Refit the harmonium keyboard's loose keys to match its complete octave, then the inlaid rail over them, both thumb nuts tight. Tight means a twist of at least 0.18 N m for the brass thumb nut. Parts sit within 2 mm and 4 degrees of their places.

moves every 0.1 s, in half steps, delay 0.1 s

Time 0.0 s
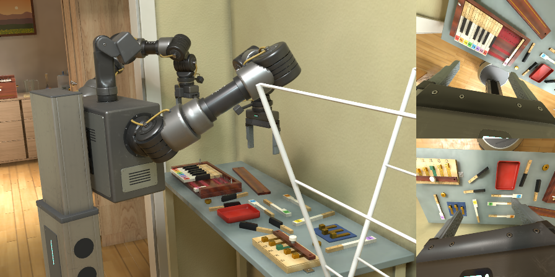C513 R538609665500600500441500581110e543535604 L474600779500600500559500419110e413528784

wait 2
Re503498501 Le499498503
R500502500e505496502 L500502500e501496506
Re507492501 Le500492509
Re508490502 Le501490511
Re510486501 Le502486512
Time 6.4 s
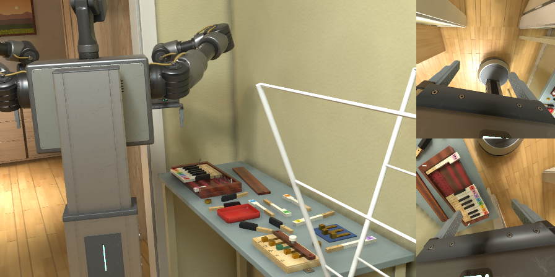C513 R457609775500600500401500488110e515522757 L326600775500600500599500512110e287514735

B516499428
R503500501 B517499422
B518499419
L503500501 B519498417
R501500497 B519498415
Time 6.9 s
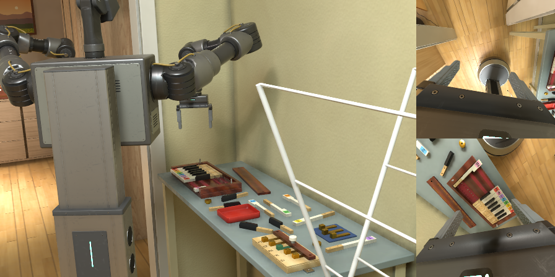C513 R488609766500600500401500515110e540523732 L361600801500600500599500485110e315514774

B519498416
L501498497 B518498419
B517498421
B516499426
B516499432
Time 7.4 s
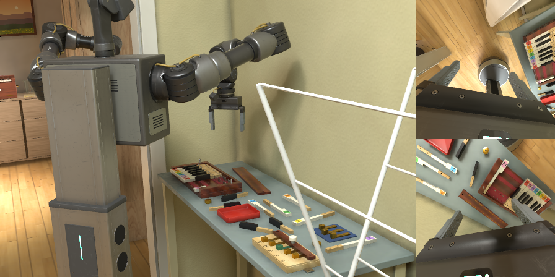C513 R517609746500600500410500543110e557523700 L407600817500600500590500457110e354514804

B514499438
B512499445
L497500499 B510499454
R497498499 B508499465
R497498502 L496500500 B505499475
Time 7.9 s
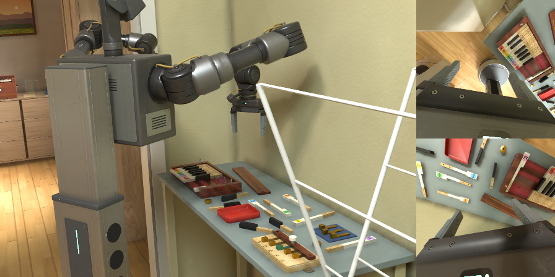C513 R534609729500600500420500560110e563523678 L439600821500600500580500440110e382514818

B503499486
L494500501
hold
R498500501
hold
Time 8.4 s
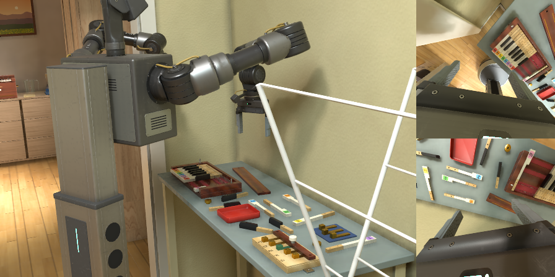C513 R535609726500600500422500563110e563523675 L444600821500600500578500437110e385514819

hold
R503504494500500500460 B500500500
R505510484500502500460e500494488
R514522460500504500460e507496464
R524532433500508500460e516508438
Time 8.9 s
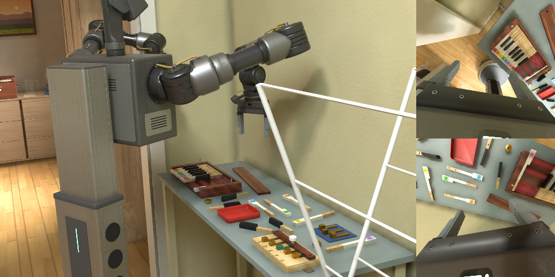C513 R536610725500600500423500563086e564522673 L444600821500600500578500437110e385514819

R536542402500512500460e526530403
R545546380500514500466e525542378
R548550370500514500500e520550360
R549548367500514500500e507554354
R547548368500514500500e494554347
